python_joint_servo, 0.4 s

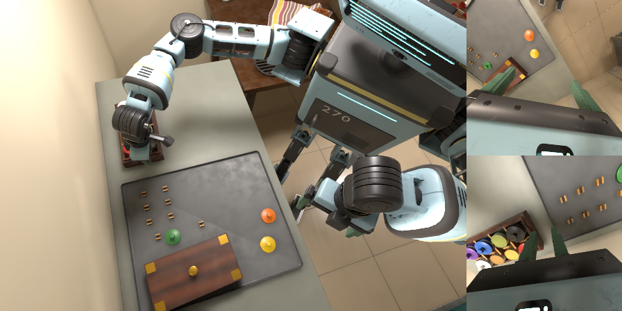R joints 117 64 -106 78 -85 85 -113, 512 -499 138, -1 -1 -100, 81 59 -1, 28. L joints 124 10 -76 76 -78 109 -110, 481 21 356, 0 -1 -100, 0 100 -1, 110. Torso joints 474. Base. Camera 739 -117 946, -42 -17 -89, -51 86 8
right.servo_j([2.039, 1.116, -1.842, 1.360, -1.477, 1.476, -1.970])
right.gripper.move(0.028)
left.servo_j([2.158, 0.176, -1.328, 1.329, -1.356, 1.908, -1.914])
left.gripper.move(0.110)
torso.move(0.474)
base.move(0.000, 0.000, 0.000)

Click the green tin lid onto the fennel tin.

right.servo_j([1.994, 1.018, -1.826, 1.293, -1.463, 1.445, -1.932])
left.servo_j([2.160, 0.176, -1.327, 1.330, -1.355, 1.909, -1.913])
